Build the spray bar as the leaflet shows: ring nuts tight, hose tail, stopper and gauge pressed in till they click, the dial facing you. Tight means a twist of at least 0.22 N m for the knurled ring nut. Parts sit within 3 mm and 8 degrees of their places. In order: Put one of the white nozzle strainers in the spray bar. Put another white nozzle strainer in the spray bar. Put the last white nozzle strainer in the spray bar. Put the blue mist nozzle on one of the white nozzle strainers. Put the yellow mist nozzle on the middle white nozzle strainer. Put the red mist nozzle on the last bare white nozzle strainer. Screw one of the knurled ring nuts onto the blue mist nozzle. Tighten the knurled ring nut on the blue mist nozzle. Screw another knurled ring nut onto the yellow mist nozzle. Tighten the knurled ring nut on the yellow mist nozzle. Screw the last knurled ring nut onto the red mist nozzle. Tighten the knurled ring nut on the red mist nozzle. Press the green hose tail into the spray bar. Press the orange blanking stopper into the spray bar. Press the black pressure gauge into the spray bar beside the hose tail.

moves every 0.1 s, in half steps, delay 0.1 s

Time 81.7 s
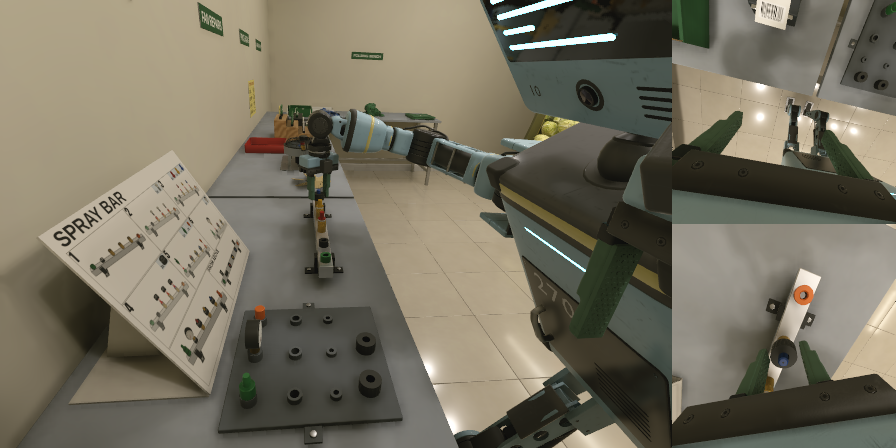C525 R494589489500600500564500577042e569548486 L552540279500600500491500600110e577519214

R500500500500390500500
R500500500500392500500
R500500500500390498500
R500500500500390498500
R500500500500390500500
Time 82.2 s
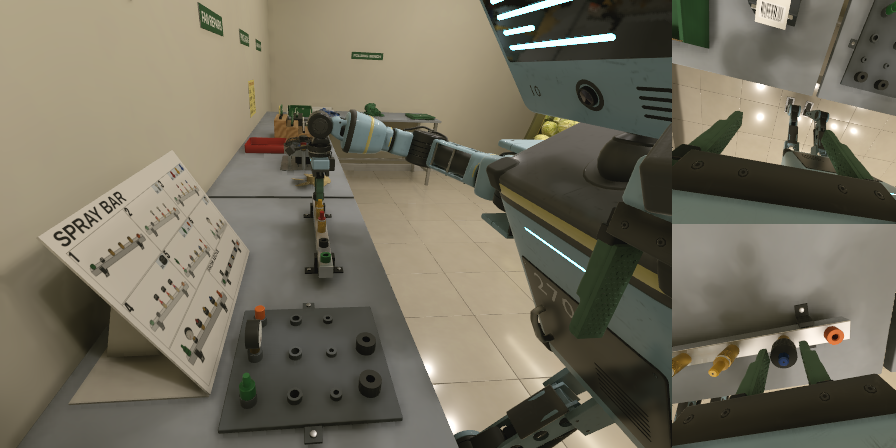C525 R494589489500600500467500594042e569549486 L552540279500600500491500600110e577519214

R500500500500390500500e502496502
R500500500498390500500
R500500500498392500500
R500500500500392500500
R500500500500390500500
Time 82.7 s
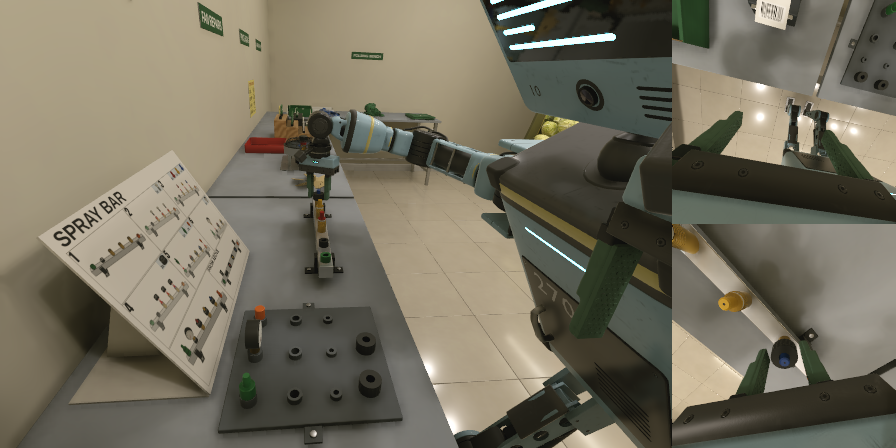C525 R494589489500600500402500519042e569548486 L552540279500600500491500600110e577519214

R500500500500398500500
R500500500500436500500e500494502
R500500500500478500500
hold
R500500500500500500486
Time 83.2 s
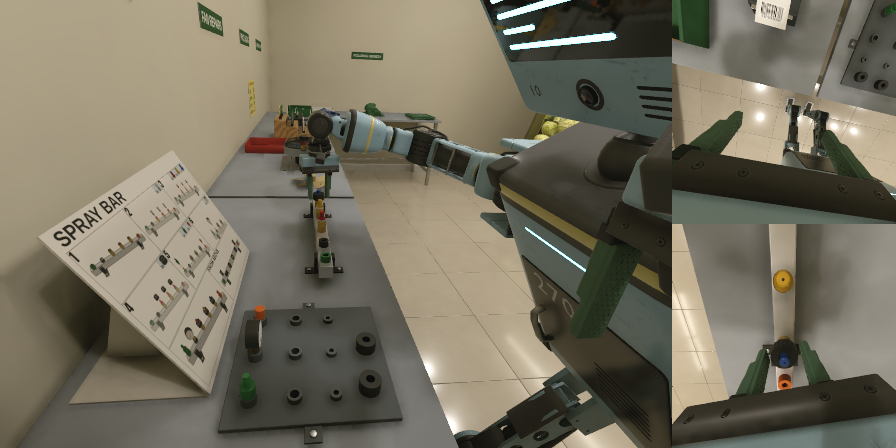C525 R494589489500600500404500470042e569548486 L552540279500600500491500600110e577519214

hold
R500500500
hold
R500500500500508500493
R500500500500546500504
R500500500500586500500
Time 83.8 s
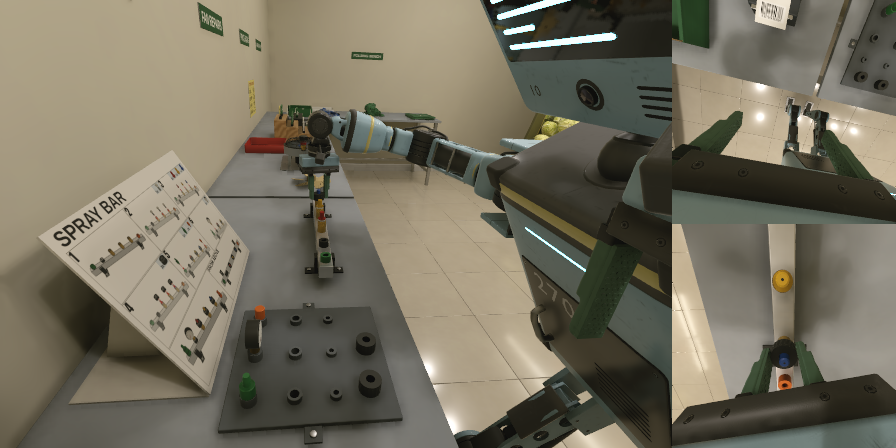C525 R494589489500600500403500477033e569548486 L552540279500600500491500600110e577519214

R500500500500604500500
R500500500500606500500
R500500500502608500500
R500500500502608500500
R500500500500608500500e502494502
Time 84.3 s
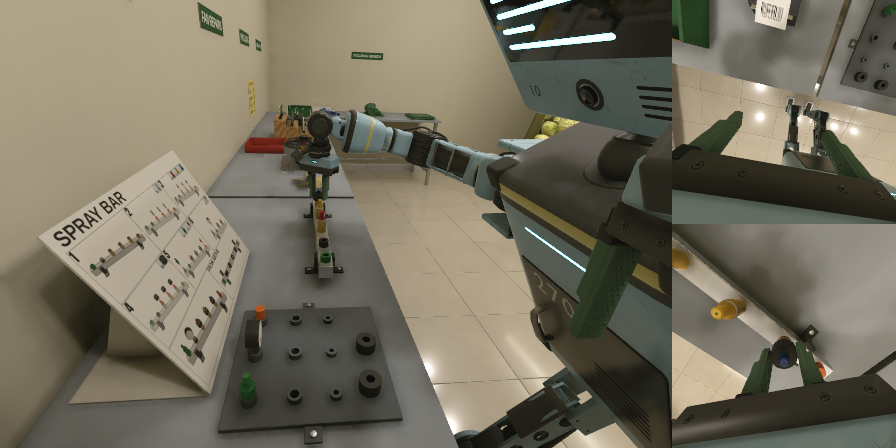C525 R494589489500600500427500568033e569549486 L552540279500600500491500600110e577519214

R500500500500606500500
R500500500502608500500
R500500500502608500500
R500500500502608500500
R500500500502608500500
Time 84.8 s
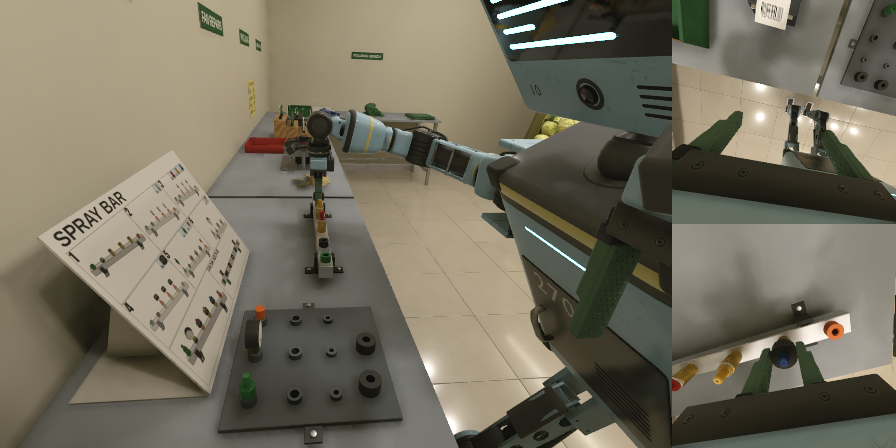C525 R494589489500600499520501598033e569548486 L552540279500600500491500600110e577519214

R500500500502608500500
R500500500502606500500e502496502
R500500500502608500500
R500500500502608500500
R500500500502606500500
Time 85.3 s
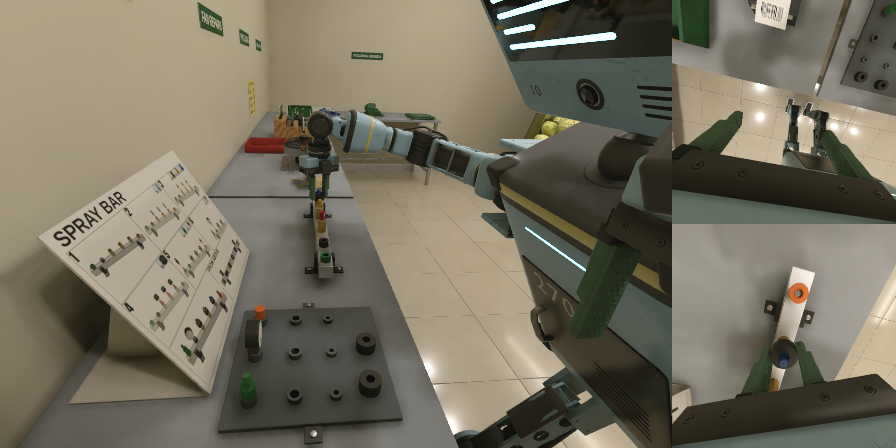C525 R494589489500600499594501534033e569548486 L552540279500600500491500600110e577519214

R500500500502608498500
R500500500500608498500
R500500500500606500500e500496502
R500500500500608500500
R500500500500600500500
